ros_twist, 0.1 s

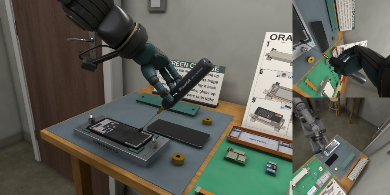R 512 18 152, 24 -56 -79, 92 38 0, 21, tips 12 22 104, 20 55 105, 6 55 105. Base. Camera 255 -271 286, 52 78 -34, 83 -55 2

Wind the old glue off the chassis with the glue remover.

twist: {linear: {x: -0.025, y: 0.005, z: -0.021}, angular: {x: 0.00, y: 0.00, z: 0.00}}
gripper: {position: 0.006}
thumb: {thumb_x: 0.000, thumb_y: 0.000, thumb_z: 0.000}
index: {index_x: 0.000, index_y: 0.000, index_z: 0.000}
middle: {middle_x: 0.000, middle_y: 0.000, middle_z: 0.000}
cmd_vel: {linear: {x: 0.000, y: 0.000}, angular: {z: 0.00}}
